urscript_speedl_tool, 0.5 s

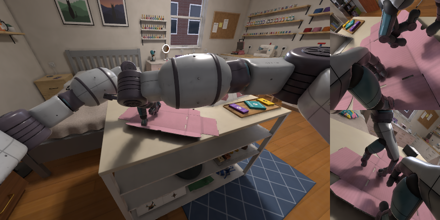R -76 320 441, 3 99 13, 26 -13 96, 26, tips 24 26 133, 25 91 135, 9 54 93. L -104 360 571, -8 100 1, -99 -8 7, 56, tips 21 -20 153, 30 -96 154, 6 -96 155. Base. Head 1 32. Camera 1186, 0 53 85, 100 0 0

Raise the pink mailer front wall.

speedl(in_tool([0.000, -0.057, 0.080, -0.18, 0.00, 0.00]), a=5) # right
rq_move(198) # right
set_thumb([0.000, 0.000, 0.000]) # right
set_index([0.000, 0.000, 0.000]) # right
set_middle([0.000, 0.000, 0.000]) # right
speedl(in_tool([0.000, 0.000, 0.000, 0.00, 0.00, 0.00]), a=5) # left
rq_move(125) # left
set_thumb([0.000, 0.000, 0.000]) # left
set_index([0.000, 0.000, 0.000]) # left
set_middle([0.000, 0.000, 0.000]) # left
set_base([0.000, 0.000, 0.000])
set_head([0.00, 0.00])
